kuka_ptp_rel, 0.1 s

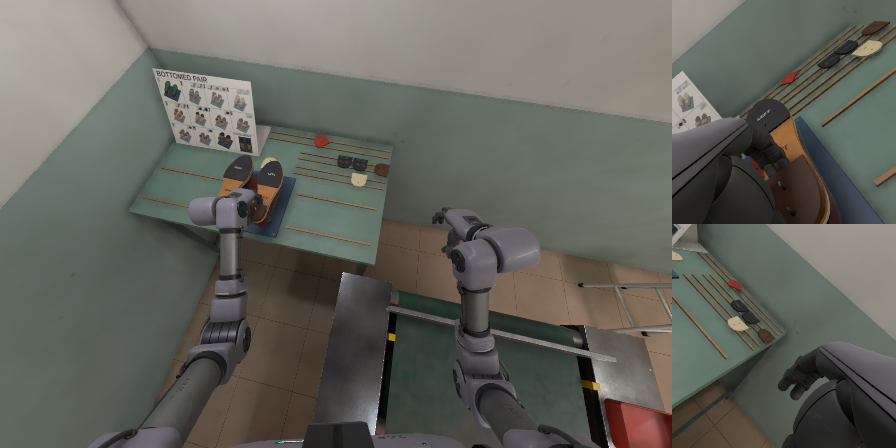R joints 1 16 134 13 -97 11, 430 -310 1057, 0 0 -100, 100 0 0, 71, tips 15 4 125, 24 89 125, 5 89 125, -11 40 66, -27 38 59. L joints 20 5 88 14 -73 -15, 587 275 935, 0 0 -100, -97 26 0, 61, tips 15 -8 124, 24 -84 125, 5 -84 125, -12 -43 56, -28 -40 51. Torso joints 563. Base. Camera 218 -2 1652, 39 -2 -92, -4 -100 0

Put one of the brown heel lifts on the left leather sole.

L: GRIP(60.8)
L: SET_thumb({thumb_x 0.4, thumb_y 3.4, thumb_z -0.1})
L: SET_index({index_x 0.0, index_y -2.0, index_z 0.0})
L: SET_middle({middle_x 0.0, middle_y -2.0, middle_z 0.0})
